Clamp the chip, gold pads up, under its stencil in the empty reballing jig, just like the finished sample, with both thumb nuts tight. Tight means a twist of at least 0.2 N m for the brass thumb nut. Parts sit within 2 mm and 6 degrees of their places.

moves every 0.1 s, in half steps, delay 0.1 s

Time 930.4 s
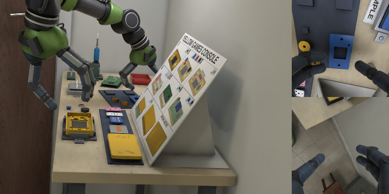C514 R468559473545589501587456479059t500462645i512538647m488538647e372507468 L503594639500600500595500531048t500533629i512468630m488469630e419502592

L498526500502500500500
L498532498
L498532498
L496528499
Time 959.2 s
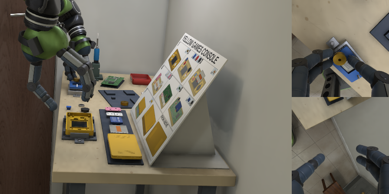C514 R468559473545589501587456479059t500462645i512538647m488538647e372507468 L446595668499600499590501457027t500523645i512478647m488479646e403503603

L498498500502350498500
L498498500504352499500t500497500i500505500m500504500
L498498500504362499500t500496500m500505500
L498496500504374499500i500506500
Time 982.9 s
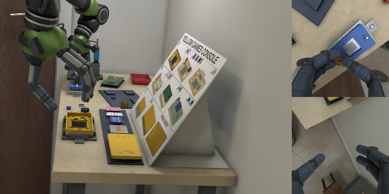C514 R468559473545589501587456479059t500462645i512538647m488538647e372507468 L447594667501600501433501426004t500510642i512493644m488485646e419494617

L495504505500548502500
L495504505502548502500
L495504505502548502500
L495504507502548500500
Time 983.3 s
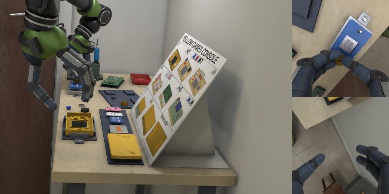C514 R468559473545589501587456479059t500462645i512538647m488538647e372507468 L447594667501600500417501445005t500510642i512492644m488485646e419495614

L495504507502546500500
L497506507502544500500
L497506505502534502500
hold
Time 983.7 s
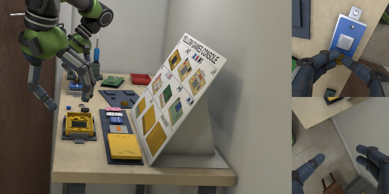C514 R468559473545589501587456479059t500462645i512538647m488538647e372507468 L446594667501600500406501466005t500511642i512491645m488486645e418497611

Lt500478488m500522490
hold
hold
L498500502500500500500
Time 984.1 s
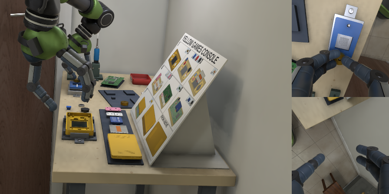C514 R468559473545589501587456479059t500462645i512538647m488538647e372507468 L446594667500600501404501471005t500511642i512491645m488486645e418497611

hold
hold
hold
L498498498500500500500
hold
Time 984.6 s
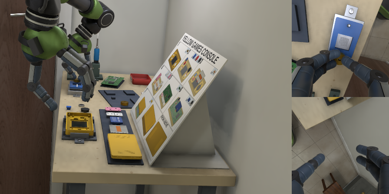C514 R468559473545589501587456479059t500462645i512538647m488538647e372507468 L446594667500600500405500470005t500511642i512491645m488486645e418497610

hold
hold
L498500500t500479488m500521490
L498502502502498500500t500482490i500513493m500518492
L497506505502496500500t500494498i500502498m500507497
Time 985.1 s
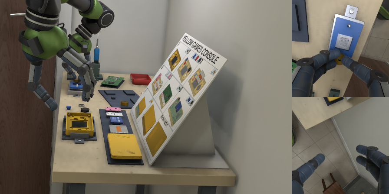C514 R468559473545589501587456479059t500462645i512538647m488538647e372507468 L446594667500600500405500469005t500511642i512491645m488486645e418497611

Lt500508502i500490501m500496500
Lt500512503i500487502m500492501
Lt500515504i500487503m500491502
Lt500515504i500493501
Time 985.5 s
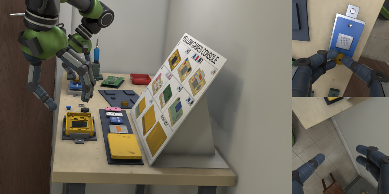C514 R468559473545589501587456479059t500462645i512538647m488538647e372507468 L447594667500600501405501468015t500514642i512482646m488481646e419497611

Lt500512503m500498500
L498498500t500501501
L498494498t500498500i500499500m500499500
L498486498m500499500
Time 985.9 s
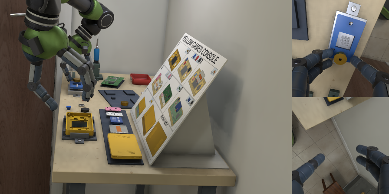C514 R468559474545589501587456479059t500462645i512538647m488538647e372507468 L446595668500600501405501468031t500526646i512478646m488478646e419497612

L499474496500498500500
L508464489498488500500
L521462477498474498500
L541470461498456498500
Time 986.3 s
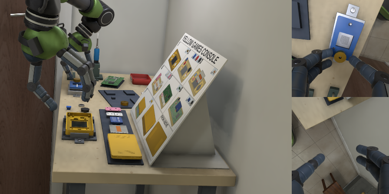C514 R468559473545589501587456479059t500462645i512538647m488538647e372507468 L447591667500600501406500465031t500525646i512477646m488477646e418498610

L556484445500438498500
L569494433500426500500
L576498428498418500500
L578500425498416500500
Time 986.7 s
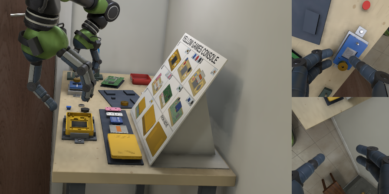C514 R468559473545589501587456479059t500462645i512538647m488538647e372507468 L456589659500600501423501437031t500525646i512477646m488477646e420498608

L577500423498414498500
L579502423498414498500
L579502423498412498500
L579500423498412498500
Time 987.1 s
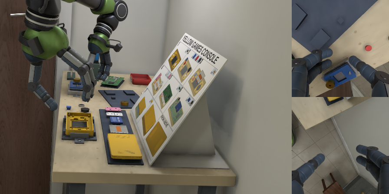C514 R468559473545589501587456479059t500462645i512538647m488538647e372507468 L469589648500600501459501409031t500525646i512477646m488477646e422498605

L579500423498412498500
L576500426498416498500
L572500428497420496500
L563500436497430496500
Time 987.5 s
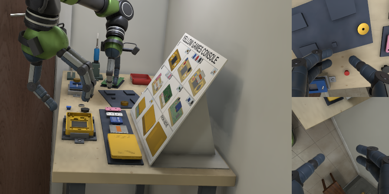C514 R468559473545589501587456479059t500462645i512538647m488538647e372507468 L481590636499600501504501400031t500525646i512477646m488477646e421500600

L553500447499440496500
L540500459500454498500
L528500471500468498500
L516498483500480498500
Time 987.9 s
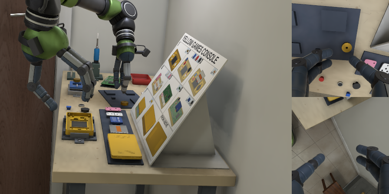C514 R468559473545589501587456479059t500462645i512538647m488538647e372507468 L490590628500600500535500406031t500525646i512477646m488477646e420501596

L507500491
hold
hold
L498498498
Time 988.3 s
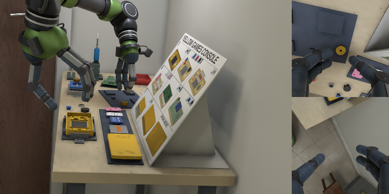C514 R468559473545589501587456479059t500462645i512538647m488538647e372507468 L491590627500600500541500409031t500525646i512477646m488477646e420501595

hold
L498498498
L498508498
L497520496500502500500
L499532496
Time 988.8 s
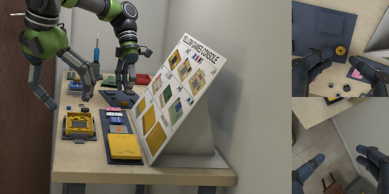C514 R468559473545589501587456479059t500462645i512538647m488538647e372507468 L491591627500600500540500408031t500525646i512477646m488477646e420501596

L499538496
L499536496
L500532498
L498528498
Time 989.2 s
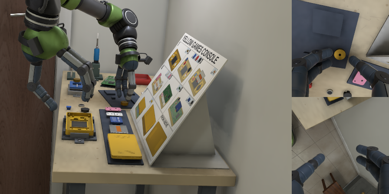C514 R468559473545589501587456479059t500462645i512538647m488538647e372507468 L491597626500600500540500408031t500525646i512477646m488477646e423500598

L498524498
L498516498
hold
hold
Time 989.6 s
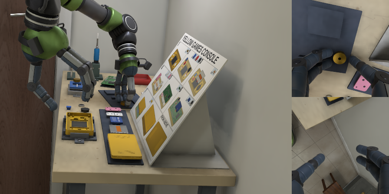C514 R468559473545589501587456479059t500462645i512538647m488538647e372507468 L491601626500600500540500408031t500525646i512477646m488477646e425499599

Lt500495499i500504500m500504500
Lt500494499
Lt500495500i500504500m500505500
Lt500496500i500504500m500505500
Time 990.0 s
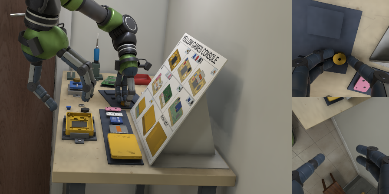C514 R468559473545589501587456479059t500462645i512538647m488538647e372507468 L492601626500600500540500408022t500520645i512481646m488481646e425499599

Lt500496500i500504500m500505500
Lt500498500i500501500m500501500
Lt500495498i500503499m500503499
Lt500493497i500504498m500505498
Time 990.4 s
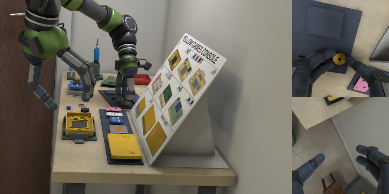C514 R468559473545589501587456479059t500462645i512538647m488538647e372507468 L492601626500600500540500408017t500517645i512483646m488483647e425499599

hold
Lt500495499i500504499
Lt500496499
hold
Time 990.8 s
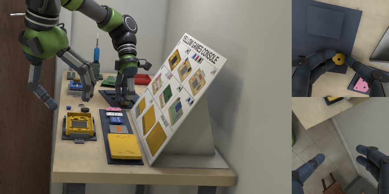C514 R468559473545589501587456479059t500462645i512538647m488538647e372507468 L492601626500600500540500408016t500516645i512484646m488484646e425499599

hold
L498486498
L498472498
L496448501500498500500
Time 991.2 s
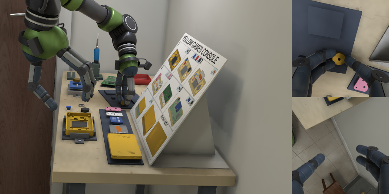C514 R468559473545589501587456479059t500462645i512538647m488538647e372507468 L492599626500600500540500408016t500516645i512484646m488484646e424499599

L490432503500492500500
L474430514500470500500
L453440525500444502500
L435462536500420502500t500494498i500505498m500505498
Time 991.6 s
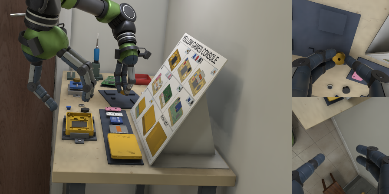C514 R468559473545589501587456479059t500462645i512538647m488538647e372507468 L489590628500600500551500414016t500516645i512484646m488484646e416503594

L423480542500406500500i500506498m500506498
L418492545502400500500t500493498
L416496547502396500500
L416498547502396500500
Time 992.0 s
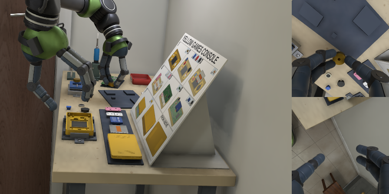C514 R468559473545589501587456479059t500462645i512538647m488538647e372507468 L477587635499600500587501451015t500516645i512484646m488484646e403506586

L418498547502396498500
L418500547502396498500
L416500549502396500500
L416500549502396500500
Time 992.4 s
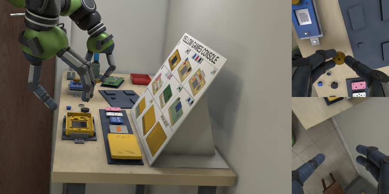C514 R468559473545589501587456479059t500462645i512538647m488538647e372507468 L464588643500600500600500506015t500516645i512484646m488484646e395507578

L420500547502400500500
L428502543502408500500
L439506538502422500500
L456518527502444502500
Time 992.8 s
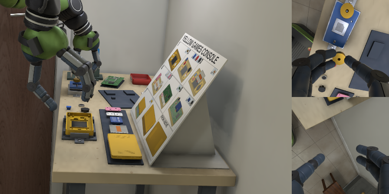C514 R468559473545589501587456479059t500462645i512538647m488538647e372507468 L453588650500600499584500554015t500516645i512484646m488484646e391507572

L472526516502466502500
L485524506
Lt500496499i500504499m500504499
hold
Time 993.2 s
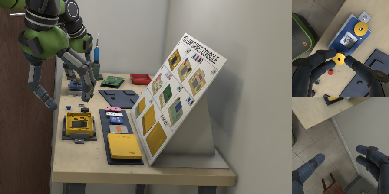C514 R468559473545589501587456479059t500462645i512538647m488538647e372507468 L449592652500600500575500566015t500516645i512484646m488484646e391507572

hold
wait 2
L498500500
L498502500
L498506500
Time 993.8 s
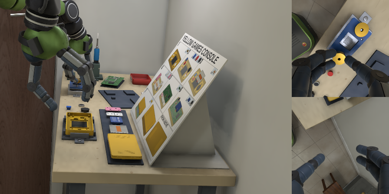C514 R468559473545589501587456479059t500462645i512538647m488538647e372507468 L449592652500600500575500566015t500516645i512484646m488484646e391507572

L498508500
L498508500
L498508500
L498510500
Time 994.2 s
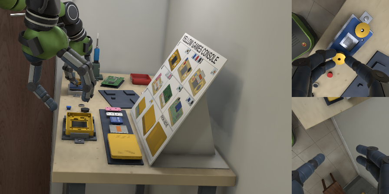C514 R468559473545589501587456479059t500462645i512538647m488538647e372507468 L449593652500600500575500566015t500516645i512484646m488484646e391507573

L498510500
hold
hold
Lt500495498
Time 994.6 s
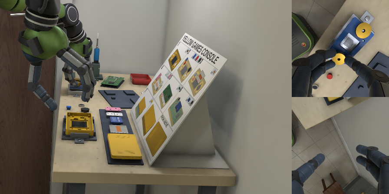C514 R468559473545589501587456479059t500462645i512538647m488538647e372507468 L449594652500600500575500566015t500516645i512484646m488484646e392507573

Lt500494497i500506498m500505498
Lt500493497m500506498
hold
L498500498500504498500t500492497i500508497m500508497
L496502499500532500500t500486494i500512495m500512495
L496502499498562500500t500484493i500514495m500514495
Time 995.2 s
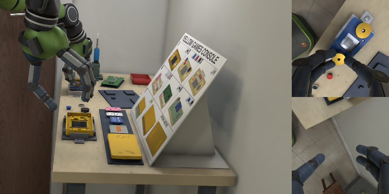C514 R468559473545589501587456479059t500462645i512538647m488538647e372507468 L449595652500600500578500563014t500515644i512485646m488485645e392507574

L498502498500592500500t500486494i500512496m500511496
L495500497500618498500t500484493i500512496m500512496
L497500496500636498500t500483493m500512496
L497500496500646498500
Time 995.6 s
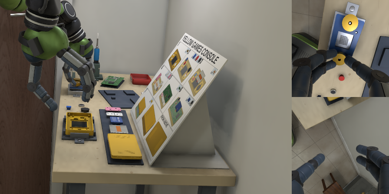C514 R468559473545589501587456479059t500462645i512538647m488538647e372507468 L449595652499600500599501513013t500516645i512486645m488486645e395507578

L497500496500650498500
L495500497498650498500
L496500499498652498500
L496500499496652501500
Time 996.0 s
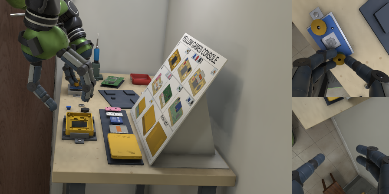C514 R468559473545589501587456479059t500462645i512538647m488538647e372507468 L449595651500600502578502437013t500516644i512486645m488486645e400506590

L496500499496652501500
L496500499496650501500
L494500499496650503500
L494500501498652502500
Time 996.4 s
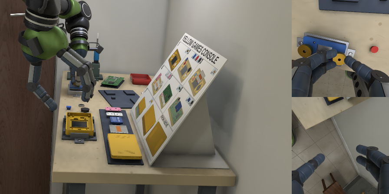C514 R468559473545589501587456479059t500462645i512538647m488538647e372507468 L449595651501600501508501400013t500516644i512486645m488486645e407503600

L494500501498652502500
L496500501498652502500
L496500501499650504500
L496500501501652504500
